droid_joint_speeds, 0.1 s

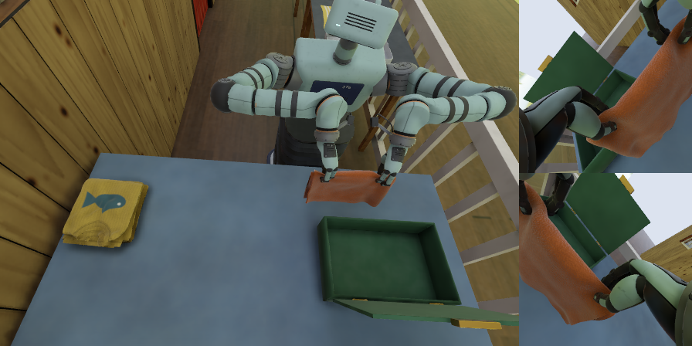R joints 109 60 -65 115 108 -104 106, 511 -78 1056, 0 0 -100, 99 14 0, 5, tips 15 33 103, 19 51 105, 4 52 105. L joints 116 63 -75 116 108 -96 103, 511 87 1056, -1 -1 -100, -99 13 0, 6, tips 12 -31 104, 17 -50 105, 3 -51 105. Torso joints 172. Base. Camera 926 -288 1697, -53 2 -85, -4 100 5

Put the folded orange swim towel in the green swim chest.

[0.00, 0.00, 0.00, 0.00, 0.00, 0.00, 0.00, 1.00, 0.000, 0.000, 0.000, 0.000, 0.000, 0.000, 0.000, 0.000, 0.000, 0.00, 0.00, 0.00, 0.00, 0.00, 0.00, 0.00, 1.00, 0.000, 0.000, 0.000, 0.000, 0.000, 0.000, 0.000, 0.000, 0.000, 0.000, 0.044, 0.242, 0.01]
